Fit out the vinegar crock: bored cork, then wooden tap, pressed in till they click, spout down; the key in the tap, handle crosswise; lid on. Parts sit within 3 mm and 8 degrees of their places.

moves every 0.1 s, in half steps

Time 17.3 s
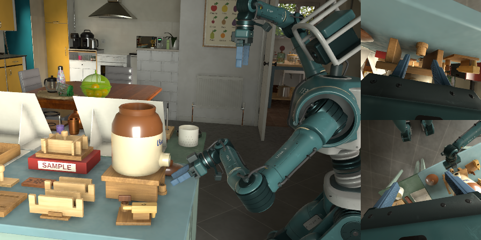C515 R560530572500600501464500407110e619490617 L500629533418557503496500400052e556602456

L488510501500502502500
L478516501500502504500
L468522503500500506500
L464526502
L464524500
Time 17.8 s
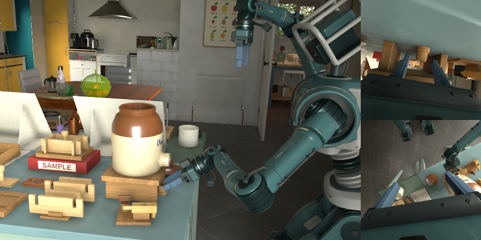C515 R560530572500600501464500407110e619490617 L493635533416554503496499400052e556603458

L472516501
L484510501500500500460
L492506500500500500460
L496502500500500500460
L500500500500500500460
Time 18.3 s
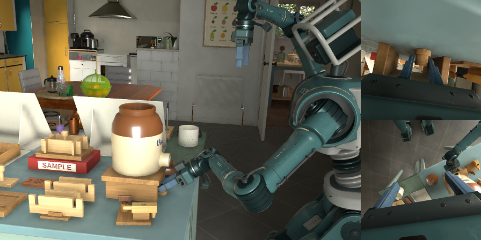C515 R560530572500600501464500407110e619490617 L489637533416554503496499400027e555603459

hold
hold
R500502500500500500460
R498506500494504504460 L504498500
R496514500488508507460 L510492498
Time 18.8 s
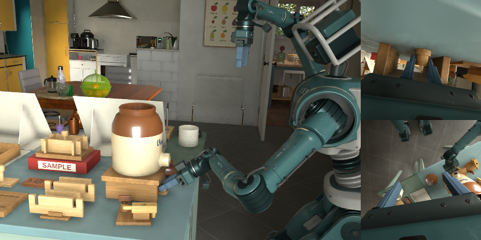C515 R560531572498600498462497408095e619490618 L490636533416554503496499400026e555603459

R494528504477514511460 L524484499e498492490
R490544504465520514468 L538476500502500498500
R486556505455526514500 L546470508513500487500
R482566505451530514500e530536585 L549468518523498473500
R482570505451532512500e530540579 L547468532530496459500
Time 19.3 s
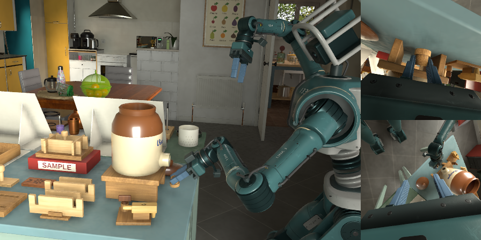C515 R556546573481592464446460426058e625496636 L501629536425565510498512401026e556602456

R484572505450532510500e525550577 L540468544536494450500
R484574505450530508500e519556573 L532470551537490444500
R484576505452530506500e515558565 L525472557535490440500
R484574505454532506500e510558554 L519472563531488439500
R484574505454534504500e506560550 L517470565527486439500
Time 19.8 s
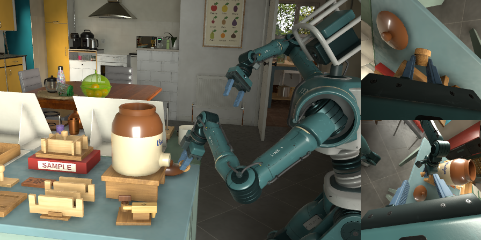C515 R552566574461566436433432470058e630511655 L509621551466589529521537410026e550601466

R484572507452534504500e498562544 L513470569523488443500
R482572509454534502500 L507470568518490451500
R477572511456536502500 L503474558512492464500
R475574513456536502500 L502480544505494476500
R471572515458534502500 L501490524
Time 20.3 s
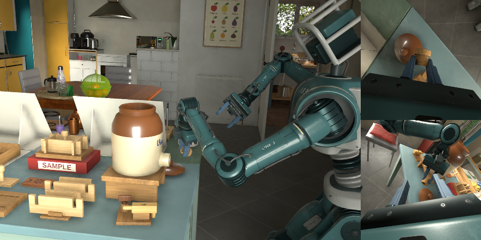C515 R547586576438536430433430524058e626532665 L510614566496592538541536416026e544599485

R467568515462534502500 L500498508502498498500
R463568512464530502500
R460568508466528502500 L498500498500500500500
R454568504464526502500
R450566496462522504500e477622473
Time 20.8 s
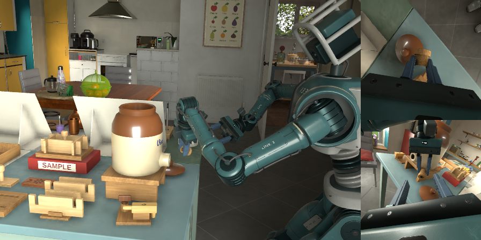C515 R536605578420512441446444562058e621566667 L510614566496592538542536417026e544598486

R448564490462520506500e474612463
R451556486462518506500
R459544484468514505500
R471530487476510503500
R484514493488506501500
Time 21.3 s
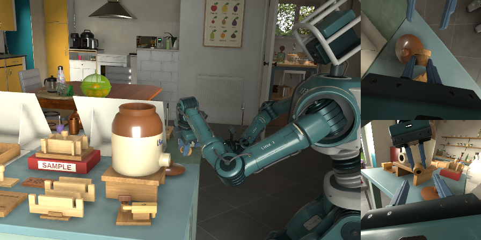C515 R525617575413493451457463582058e615590657 L510614566496592538542536417026e544599486

R494506498
R498500500500500500500
hold
hold
R494500494
R487500487500498500500
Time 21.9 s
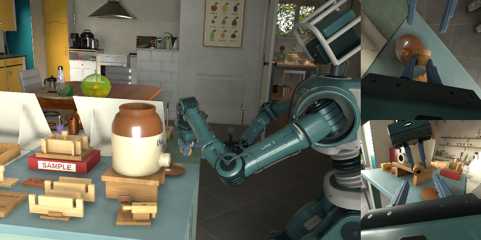C515 R524617574413492452457463583058e614591656 L510614566496592538542536417026e544599486

R475498479
R463498476500498502500
R461498474
R465496478
R473496485
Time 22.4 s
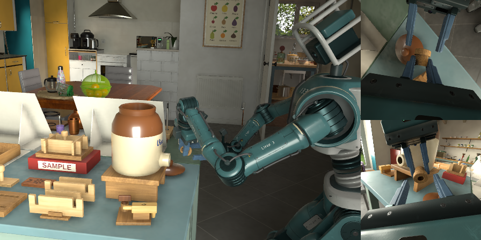C515 R515616568414491450457463582058e607593649 L510614566496592538542536417026e544599486

R482498491
R492500496
hold
hold
R500500500500500500460
R500500500500500500460
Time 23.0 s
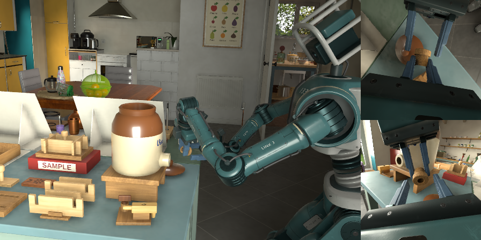C515 R513616567414491450457463582053e605593648 L510614566496592538542536417026e544599486

R498500500500500500460
R498500500500500500460
R500500500500500500460
hold
hold
hold
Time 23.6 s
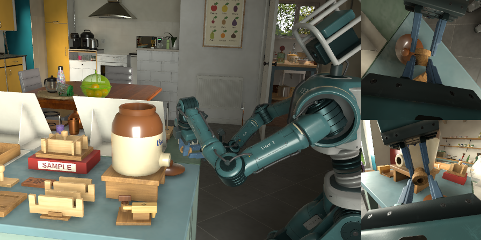C515 R513616567414492450457463582034e605593648 L510614566496592538542536417026e544599486

L500500500500500500513
hold
hold
hold
L500498498500500500512
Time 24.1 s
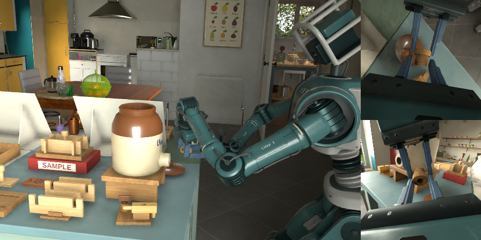C515 R513616567414492450457463582034e605593648 L510614566496592538542536417043e544599486

L500492496
L500482492
L501470488
R500500494498500498500e494494498 L501456478e487474481
R503500486496502496500 L500442464e480456461
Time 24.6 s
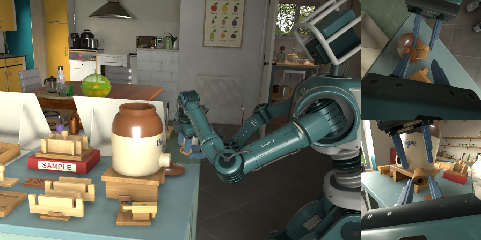C515 R513616566413492451456464583034e605592648 L510606562496592538542537417051e543595484

R505500474488504489500 L497442442e481448437
R508502460479506479500 L490452415e494456422
R506500450467510471500 L481466397e506458408
R507500442457516466500 L475480389496504500500e514464411
R507500440452520462500 L469494388492508502500e517474427
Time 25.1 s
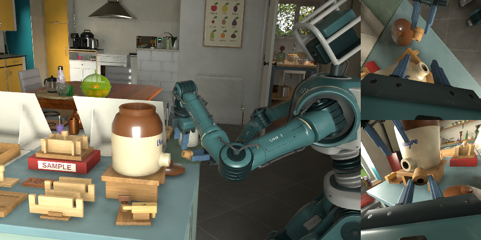C515 R515616554408501461461500592034e601596641 L506596536496593536540535415051e542583463

R503498442450522462500 L463504390486512501500e519476439
R499498444448524464500 L459512392482514503500e517464445
R495496444447526466500 L457520396480516503500e514466455
R491494444447526468500 L452526402480518503500
R485492443449528472500 L448534408478520501500
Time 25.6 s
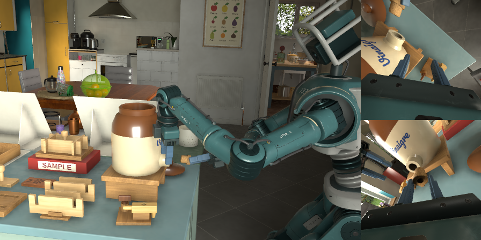C515 R513615538404518479491554584034e596605622 L494601508498598521526520406051e546576449

R478490449457526478500 L444540411478520501500
R476492459467520484500 L442546417478518501500
R481494473478512491500 L443550427480516501500
R491496488490506496500 L447554438482516501500
L454550448486512501500
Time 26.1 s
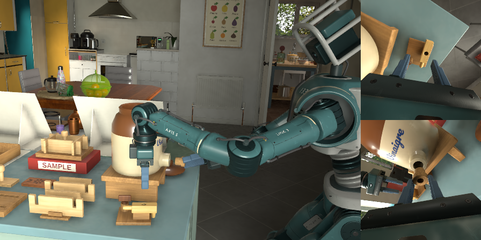C515 R509613530404525487509571570034e594609605 L479615488500600503510503401051e544575452

L466540462492508502500
L479524479494504502500
L490510492
hold
L500500502500500500500
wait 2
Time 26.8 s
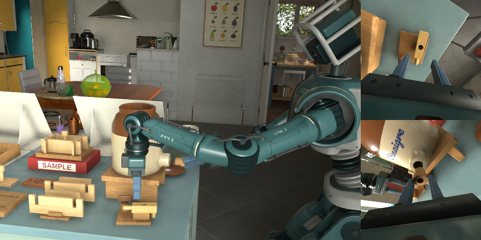C515 R509613530404525487509571570034e594609605 L475619484500600500507500400051e543576454

R496500500 L500500500
R492498502
R486496501502500500500
R480496501
R478498501
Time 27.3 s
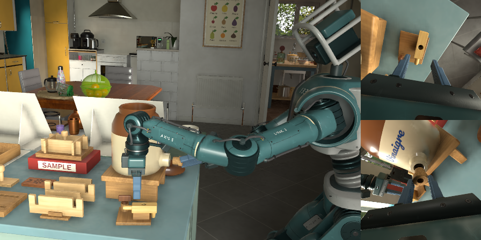C515 R506612530404525487509570571034e593607604 L475619484500600500507500400051e543576454

R478500503
R478498503
R476498503
R474500505
R474500503
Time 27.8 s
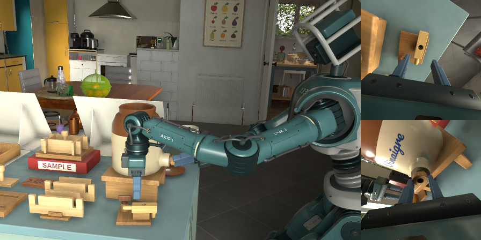C515 R499612531404525488509570571034e590605602 L475619484500600500507500400051e543576454

R478500503
R478500503
R478498503
hold
hold
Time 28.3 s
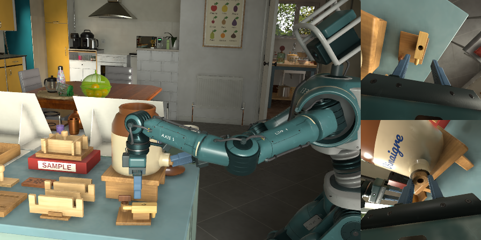C515 R498612532404525487509570571034e590604602 L475619484500600500507500400051e543576454

R492500502
R506500500
R508500498
hold
hold
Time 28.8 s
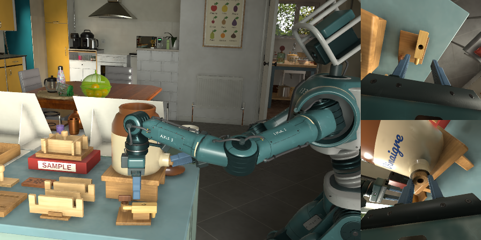C515 R498612532404525487509570571034e590605602 L475619484500600500507500400051e543576454

hold
R500500500
hold
hold
hold
R502500500500500500513
